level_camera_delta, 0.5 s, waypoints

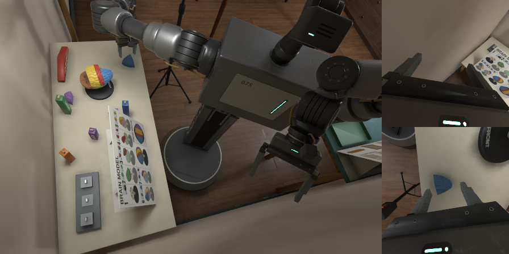R -139 1050 870, -3 99 -15, -86 -10 -50, 71. L 332 524 88, -19 71 -68, -78 32 54, 110. Base. Camera 1955, 19 90 39, 98 -21 0

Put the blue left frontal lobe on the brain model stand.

R502516508501499498500 L500500500 B500500500
